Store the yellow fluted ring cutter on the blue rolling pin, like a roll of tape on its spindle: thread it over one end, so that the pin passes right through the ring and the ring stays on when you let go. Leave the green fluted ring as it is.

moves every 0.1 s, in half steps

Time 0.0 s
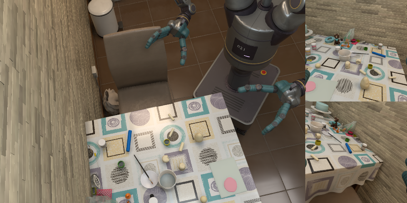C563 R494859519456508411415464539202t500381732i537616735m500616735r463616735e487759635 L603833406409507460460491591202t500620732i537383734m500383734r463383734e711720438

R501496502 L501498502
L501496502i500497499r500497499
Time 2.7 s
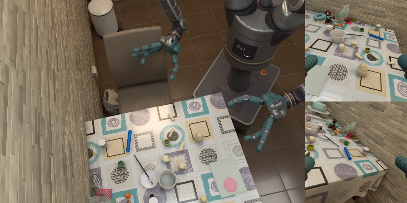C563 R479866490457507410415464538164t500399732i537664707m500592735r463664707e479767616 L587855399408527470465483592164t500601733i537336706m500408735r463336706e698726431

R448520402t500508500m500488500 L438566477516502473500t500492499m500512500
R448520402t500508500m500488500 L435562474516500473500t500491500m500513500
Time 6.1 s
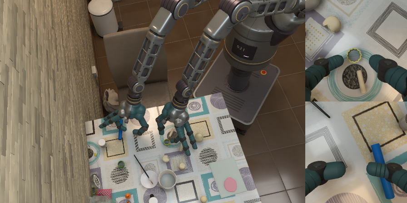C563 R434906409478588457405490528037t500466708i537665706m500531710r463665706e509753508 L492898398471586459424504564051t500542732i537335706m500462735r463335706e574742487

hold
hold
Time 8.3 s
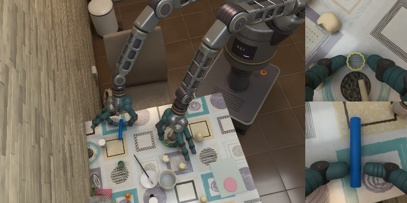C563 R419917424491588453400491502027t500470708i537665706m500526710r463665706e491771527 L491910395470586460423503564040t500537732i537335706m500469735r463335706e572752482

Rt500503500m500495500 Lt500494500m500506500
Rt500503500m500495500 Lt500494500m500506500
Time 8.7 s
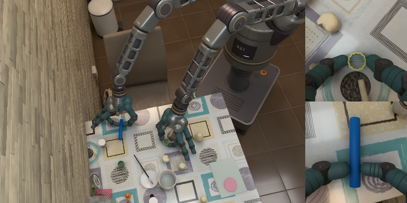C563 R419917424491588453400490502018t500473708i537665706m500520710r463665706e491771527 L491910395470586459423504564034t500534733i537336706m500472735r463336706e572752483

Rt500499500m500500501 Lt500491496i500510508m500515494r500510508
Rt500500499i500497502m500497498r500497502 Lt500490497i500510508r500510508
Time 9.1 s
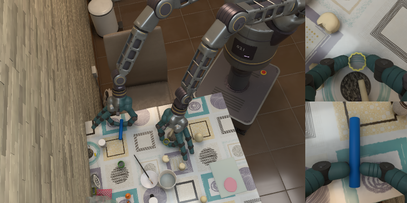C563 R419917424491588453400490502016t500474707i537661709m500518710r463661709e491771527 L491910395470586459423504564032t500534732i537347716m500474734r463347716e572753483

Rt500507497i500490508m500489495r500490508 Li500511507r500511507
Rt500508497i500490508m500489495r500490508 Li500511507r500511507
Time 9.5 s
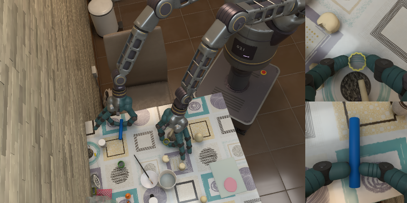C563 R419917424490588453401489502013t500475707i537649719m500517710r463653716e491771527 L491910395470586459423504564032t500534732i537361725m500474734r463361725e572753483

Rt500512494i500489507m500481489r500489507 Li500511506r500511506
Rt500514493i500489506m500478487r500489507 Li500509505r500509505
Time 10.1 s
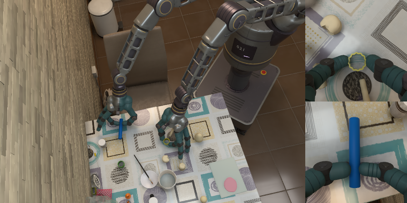C563 R419913424490588453401489502013t500476707i537628731m500517710r463639725e492766527 L491906394471586459423505564032t500534732i537375732m500474734r463375732e573749484

R511396498t500513494i500494503m500479489r500489506 L496402501503498500500t500493498m500510497
R519384497500496497500t500515492i500497501m500476486r500489506 L492390499507498502500t500494498m500509497
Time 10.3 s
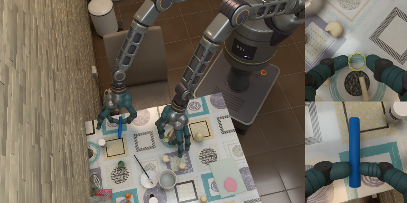C563 R420903424490587453401489502013t500476708i537624732m500517711r463633728e493758529 L491897394471586459423504564032t500534732i537377732m500473734r463375732e575743484

R526382493500490497500t500516491i500499500m500474484r500491504 L488388495512496505500t500493498m500510497e552440453
R532384491497482497500t500517490m500473483 L485396489522494510500t500492497i500499500m500512496e570452419
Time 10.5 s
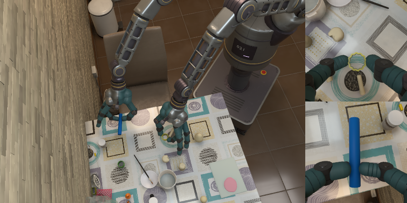C563 R422891424491587452401490500013t500476708i537623733m500517711r463626731e494749530 L489886394470587461422501563032t500534732i537377732m500473734r463376732e579735482

R541392489495474497500 L482408489531492515500t500491497m500513495
R543404489493466495500 L484424487536492517500t500490497m500514495
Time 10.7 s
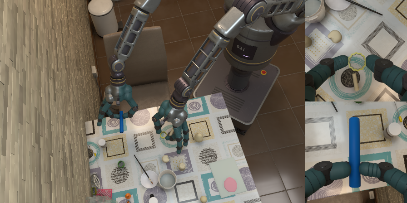C563 R426881422495587450401490492013t500476708i537623733m500517711r463624732e495743534 L487877394467589468420492560032t500533731i537376732m500473734r463376732e587730474

R545420488492460494500i500501500 L482438489537492518500
R543434489490460495500 L484448490538492520500
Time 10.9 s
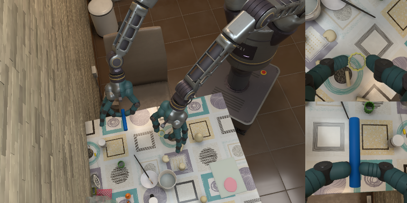C563 R431872421503585448403490479013t500476708i537624732m500517711r463624732e494740537 L485871393463590478419481555032t500533731i537376732m500473734r463376732e594729465

R543450489489460493500 L485456489537492521500
R545456488489460493500 L488460489537492521500
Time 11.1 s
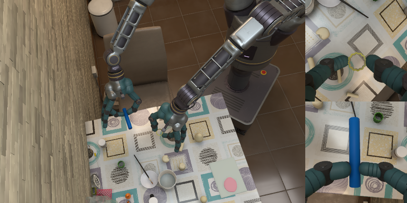C563 R435867420511584446406491467013t500476708i537624732m500517711r463624732e493741540 L483867392459590487419470550032t500533731i537376732m500473734r463376732e600731457

R542464488489460493500 L488466489537492521500
R541470489490462495500 L488470489537490521500
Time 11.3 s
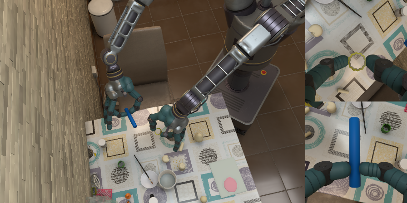C563 R440864418519582446412491454013t500476708i537624732m500517711r463624732e491744541 L481863392454589496419459543032t500533731i537376732m500473734r463376732e605734451

R535476491490468495500 L489474491537490521500
R529480494493474495500 L489476493537492521500
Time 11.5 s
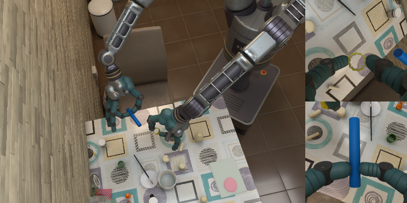C563 R443862417527580447418490444013t500476708i537624732m500517711r463624732e490747540 L480861391448585505420450534032t500533731i537376732m500473734r463376732e609739445

R520486496495482497500 L491478492535492523500
L489480491535490523500
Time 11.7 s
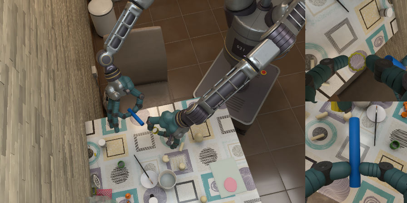C563 R445860416531579447422490439013t500476708i537624732m500517711r463624732e490749539 L478859391443581513423442525032t500533731i537376732m500473734r463376732e612744440

L489480491535490523500
L489482493535490520500
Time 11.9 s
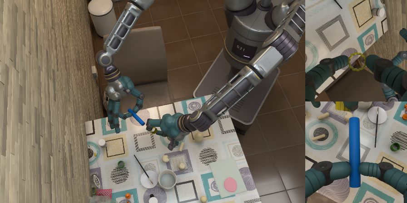C563 R446860416532579447422490438013t500476708i537624732m500517711r463624732e489750539 L477857390437575520426434515032t500533731i537376732m500473734r463376732e615750436

R503496503t500514492i500498501m500477486r500498501 L489486493535490520500
Rt500511494i500493502m500481489r500493503 L489486493535490520500
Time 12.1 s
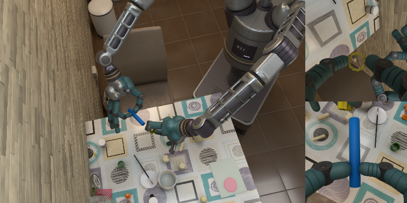C563 R446860416532579447422490438013t500476708i537624733m500517711r463623732e489750539 L475855390432569526430429504032t500533731i537376732m500473734r463376732e616756433

Rt500508496m500486493 L491488492534490521500
Ri500498501m500487493r500498501 L492488494532490522500
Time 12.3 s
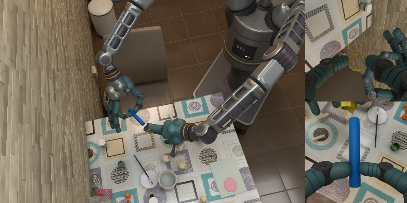C563 R446860416532578447422490438013t500476708i537618734m500517711r463619734e489750539 L473854389428561532434425494032t500533731i537376732m500473734r463376732e617763431

Ri500503499r500503499 L493490495530492519500
Ri500504498r500504498 L496492495523494515500
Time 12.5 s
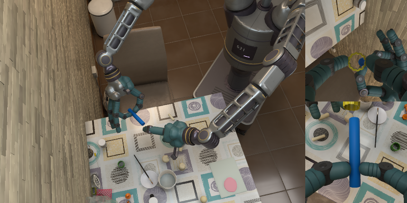C563 R446860416532578447422490438013t500476708i537620734m500517711r463619734e489750539 L472853388423553535439423484032t500533731i537376732m500473734r463376732e619770429

L497494497516496510500
Ri500503499r500503499 L500494500508496506500
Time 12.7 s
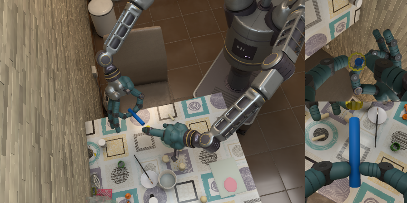C563 R446860416532578447422490438013t500476708i537621733m500517711r463621733e489750539 L471852388421549537441422478032t500533731i537376732m500473734r463376732e618775429

hold
Lt500492498m500512497
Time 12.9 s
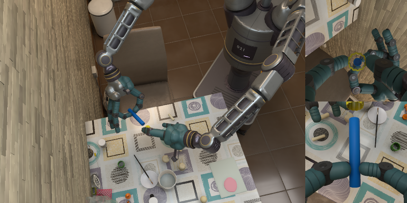C563 R446860416532578447422490438013t500476708i537624732m500517711r463624733e489750539 L471852388420547537443422477032t500533731i537376732m500473734r463376732e619775428

Lt500495499i500501500m500507498r500501501
Lt500496499i500498499m500506499r500498499
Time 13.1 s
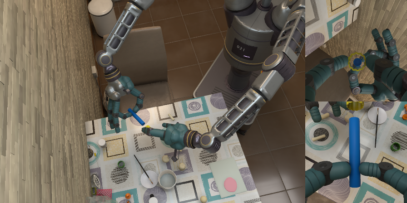C563 R446860416532578447422490438013t500476708i537624732m500517711r463624733e489750539 L471852388420547537443421477032t500534732i537376732m500473734r463376732e619775428

Li500496498m500506498r500496498
R506494500 L504496505i500494498r500495498
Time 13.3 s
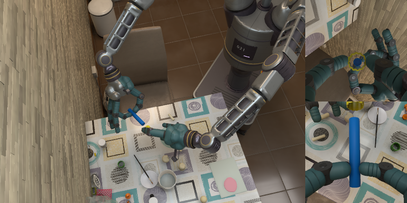C563 R446860416532578447422490438013t500476708i537624732m500517711r463624733e489750539 L471852388420547537443421477033t500534732i537374731m500473735r463374731e619775428

L505494506i500495498r500495498
L505494506
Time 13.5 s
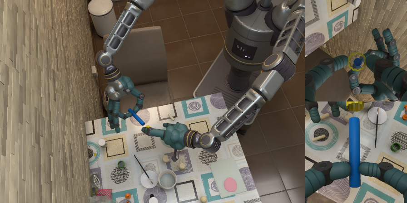C563 R446860416532578447422490438013t500476708i537624732m500517711r463624733e489750539 L471852388420547537443421477033t500534732i537370730m500473734r463370730e619774428

hold
hold
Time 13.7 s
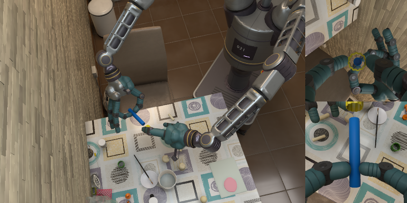C563 R446860416532578447422490438013t500476708i537624732m500517711r463624733e489750539 L471852389420547537443421477033t500534732i537370729m500473734r463370730e620774428

hold
R504496502 L499498508501500502500
L496498517
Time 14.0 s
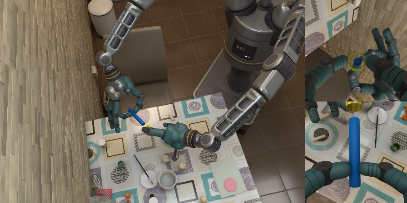C563 R446860416532578447422490438013t500476708i537624732m500517711r463624733e489750539 L471852389420547537443421477033t500534732i537370729m500473734r463370730e620774428

L490500525
L484498527
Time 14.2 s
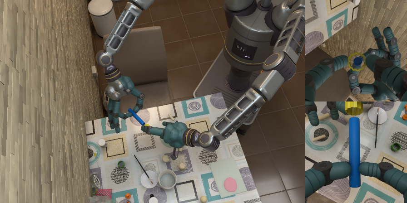C563 R446860416532578447422490438013t500476708i537624732m500517711r463624733e489750540 L470853391420547537443421476033t500534732i537370729m500473734r463370730e620774428

L482502531
L479502531
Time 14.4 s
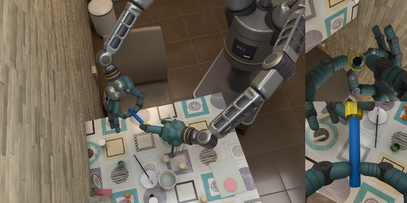C563 R446860416532578447422490438013t500476708i537624732m500517711r463624733e489750540 L468853394420547537443421476033t500534732i537370729m500473734r463370730e619773429

L480502533
L479500531
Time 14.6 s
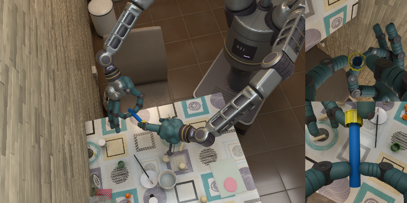C563 R446860416532578447422490438013t500476708i537624732m500517711r463624733e489750539 L465854397420547538443421476033t500534732i537370729m500473734r463370730e618773429

L481502530
L481502530
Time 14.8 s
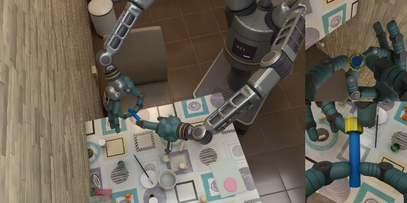C563 R446860416532578447422490438013t500476708i537624732m500517711r463624733e489750539 L463854400420547538443421476033t500534732i537370729m500473734r463370730e616772430

L481504530
L482502528
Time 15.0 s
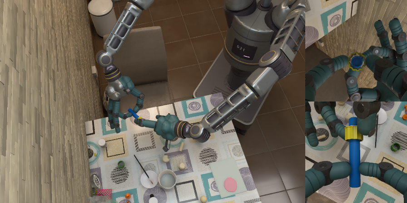C563 R446860416532578447422490438013t500476708i537624732m500517711r463624733e489750539 L460855402420547538443421476033t500534732i537370729m500473734r463370730e615772431

L485502526
L490500519
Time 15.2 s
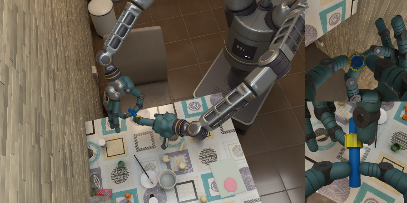C563 R446860416532578447422490438013t500476708i537624732m500517711r463624733e489750539 L458856405420547538443421476033t500534732i537370729m500473734r463370730e614772431

L496498511
hold
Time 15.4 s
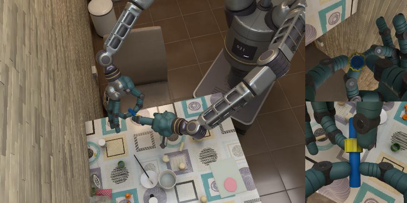C563 R446860416532578447422490438013t500476708i537624732m500517711r463624733e489750539 L457856406420547537443421476033t500534732i537370729m500473734r463370730e614772432

hold
hold
hold
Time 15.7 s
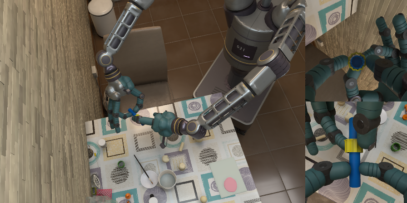C563 R446860416532578447422490438013t500476708i537624732m500517711r463624733e489750539 L457856406420547537443421476033t500534732i537370729m500473734r463370730e614772432

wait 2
L504494499
hold
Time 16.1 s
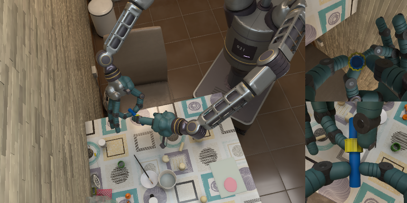C563 R446860416532578447422490438013t500476708i537624732m500517711r463624733e489750539 L457856406420547537443421476033t500534732i537370729m500473734r463370730e614772432

hold
hold
L503498503t500497499i500499499m500505499
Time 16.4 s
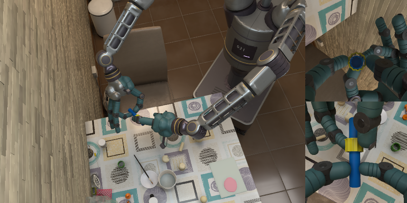C563 R446860416532578447422490438013t500476708i537624732m500517711r463624733e489750539 L457856406420547537443421476033t500534732i537370729m500473734r463370730e613772432

L504500502t500499500i500499500m500502500
Lt500501500i500500501m500499500
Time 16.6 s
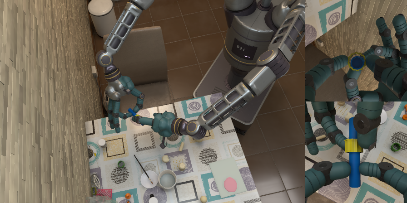C563 R446860416532578447422490438013t500476708i537624732m500517711r463624733e489750539 L457857406420547537443421476034t500534732i537368729m500472735r463370730e613773432

L507496499i500501500m500499500
L524488488t500502500m500498500
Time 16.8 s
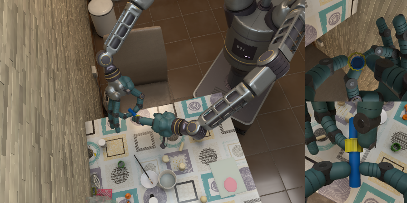C563 R446860416532578447422490438013t500476708i537624732m500517711r463624733e489750539 L458857406420547537443421476036t500535732i537370730m500471735r463370730e614773432

L543478471t500503500m500498500
L569470451t500506500i500493497m500493500r500494497
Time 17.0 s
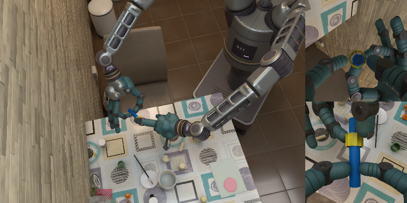C563 R446860416532578447422490438013t500476708i537624732m500517711r463624733e489750539 L462854402420547537443421476039t500537732i537370729m500470735r463369729e617771430

R503494500500502500500 L584468444t500511500i500480489m500488500r500481488
R502498499501508502500 L593470439496502498500t500515500i500475484m500483500r500478486
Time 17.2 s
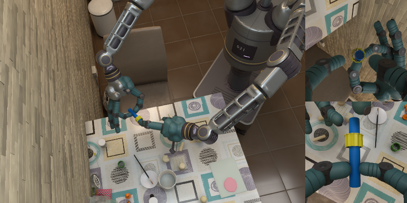C563 R446860416532578447422490439013t500476708i537624732m500517711r463624733e489750539 L471852396420547537443421476053t500543732i537357723m500462735r463358723e622768427

R499502496503514503500 L591474443488504495500t500513500i500479485m500485500r500479486e545476482
R496506493504522505500m500485492 L580478455478506490500t500508500i500485488r500485489
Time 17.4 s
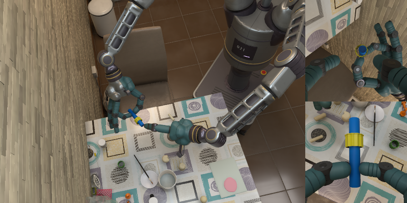C563 R445861416528579446418490443013t500476708i537624733m500517711r463624733e490748540 L480850390421550535442421481071t500551732i537344713m500452735r463345714e628763425

R494510490504528507500t500510495m500483490r500501500 L566486467471508485500i500491493r500490492
R491514487505532509500t500512493i500501500m500480488 L548490480469510482500i500494495r500494494
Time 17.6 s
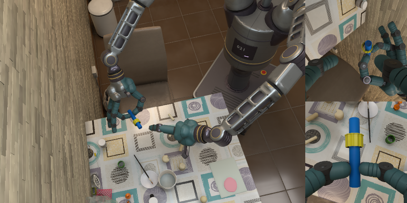C563 R444863415521581445413489452013t500476708i537624732m500517711r463625732e491744540 L486849387424557531438422491075t500553732i537338708m500450735r463339709e632757425

R491518487506534510500t500514492m500477486 L538494486467510481500r500496497
R490522485506536510500t500516491m500475484 L532496488466510479500
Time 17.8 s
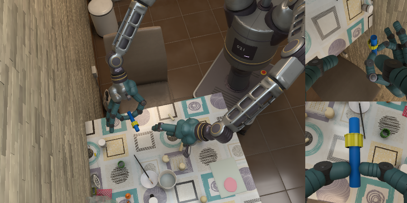C563 R442865413512582445408488462013t500476708i537625732m500517711r463625732e493740539 L489850385429565527433426501075t500553732i537336707m500450735r463336706e632750427

R491526484506536510500t500517490m500473482 L532498491465508480500r500499499
R490532482508538509500i500499500r500499500 L527498495465508480500
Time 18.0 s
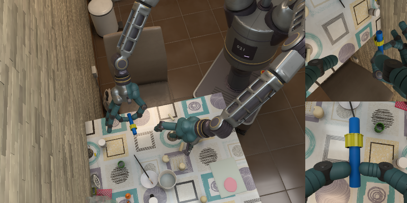C563 R440869411503584445404486474013t500476708i537625732m500517710r463625732e496737536 L492850384433572520429431512075t500553732i537336707m500450735r463338709e631743430

R490538482509538511500 L524500498466508482500r500498498
R489554481508536512500 L520500499466508482500r500495495
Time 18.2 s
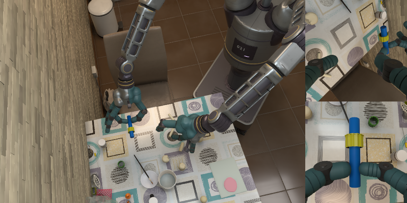C563 R439874409494585448402484486013t500476708i537624733m500517710r463624733e500736530 L495851383438577513426437522075t500553732i537336707m500450735r463340710e630737433

R487568482508536512500 L520502499465508480500
R488586484506532510500 L518502500466508479500
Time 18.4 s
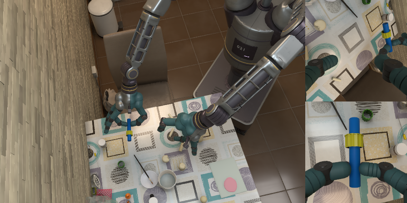C563 R437881408485586451402482498013t500476708i537624732m500517710r463624733e504737523 L497851383443582506423444531075t500553732i537336707m500450735r463339710e628731437

R488596484505526509500 L518502503466508479500
R491606489504516507500 L517502501466506482500r500494495
